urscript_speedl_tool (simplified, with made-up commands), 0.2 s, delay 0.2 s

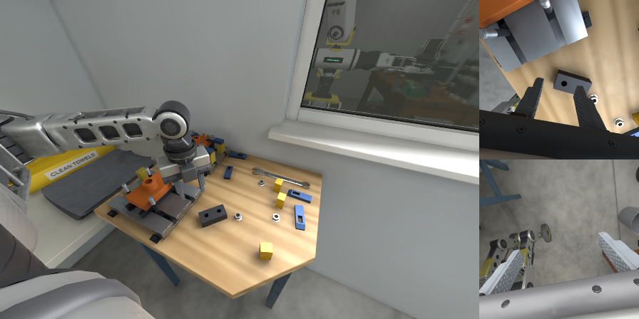R 477 252 -60, 0 100 0, 87 0 -50, 110. L -131 339 296, 0 100 0, 88 0 47, 45. Base. Camera 457, 0 61 79, 100 0 0

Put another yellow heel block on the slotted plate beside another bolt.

right: speedl(in_tool([0.000, 0.000, 0.000, 0.00, 0.00, 0.00]), a=5)
right: rq_move(0)
left: speedl(in_tool([-0.181, 0.142, 0.045, 0.00, 0.00, 0.57]), a=5)
left: rq_move(150)
set_base([0.000, 0.000, 0.00])
